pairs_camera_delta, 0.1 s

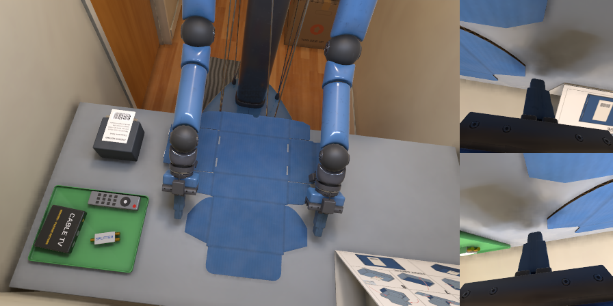R -149 176 859, -11 96 26, 99 12 -1, 0. L 255 226 858, -12 96 27, 99 12 0, 0. Base. Camera 896, 5 -41 -91

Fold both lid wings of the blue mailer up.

R: position x=+4 y=+5 z=+10 | L: position x=-4 y=+2 z=+10 rotation rx=-0.3 ry=+0.3 rz=-0.2 grip=+1 | base forward=+0 left=+0 turn_left=+0.0
